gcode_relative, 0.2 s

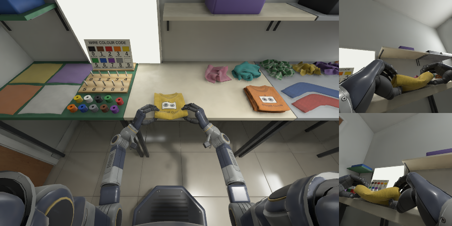R 523 -78 795, 51 82 -27, 47 0 88, 27, tips 15 25 124, 21 67 125, 4 68 125, -12 67 121, -28 69 110. L 516 70 795, 51 -82 -27, -47 0 -88, 27, tips 15 -25 124, 21 -66 125, 4 -68 125, -13 -66 122, -28 -68 109. Base. Head 0 52. Camera 108 0 1324, 61 0 -79, 0 -100 0

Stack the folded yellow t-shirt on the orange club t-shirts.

T1 G91 G1 X-0.5 Y-0.7 Z-2.8 A0.0 B0.0 C0.0 S20.4
T1 M100 (thumb) 0.1 1.6 0.1
T1 M100 (index) 0.0 -2.3 0.0
T1 M100 (middle) 0.0 -3.0 0.0
T1 M100 (ring) 0.0 -2.4 0.0
T1 M100 (little) 0.0 -2.0 0.0
T2 G91 G1 X-1.1 Y-0.2 Z-2.4 A0.0 B0.0 C0.0 S19.4
T2 M100 (thumb) 0.1 -1.5 0.0
T2 M100 (index) 0.0 3.0 0.0
T2 M100 (middle) 0.0 3.3 0.0
T2 M100 (ring) 0.0 1.7 0.0
T2 M100 (little) -0.1 2.2 0.0
